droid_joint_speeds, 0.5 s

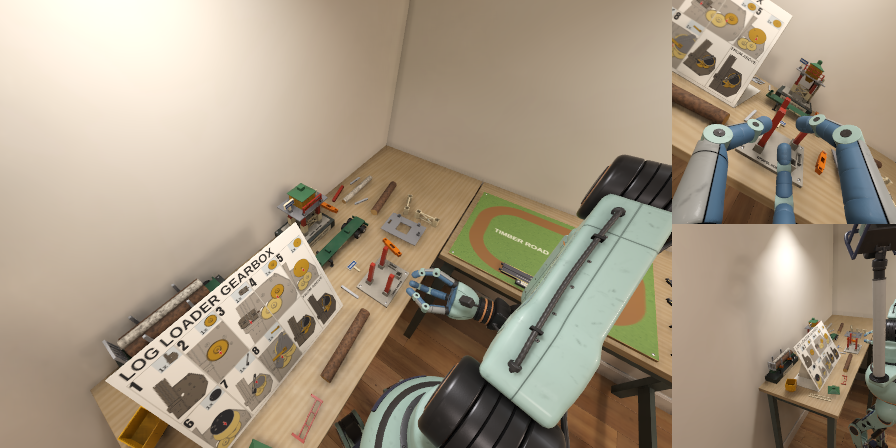R joints 76 57 133 70 88 -102, 240 -163 112, 82 56 -8, 56 -83 -1, 32, tips 0 -24 147, 21 12 146, -21 12 147. Torso joints 289. Base. Camera 41 175 719, 59 -31 -74, -46 -89 0

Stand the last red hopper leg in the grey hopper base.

[0.01, 0.00, 0.02, -0.01, -0.01, -0.02, 0.77, 0.000, 0.000, 0.000, 0.000, 0.000, 0.000, 0.000, 0.000, 0.000, 0.000, 0.040, -0.085, -0.004]
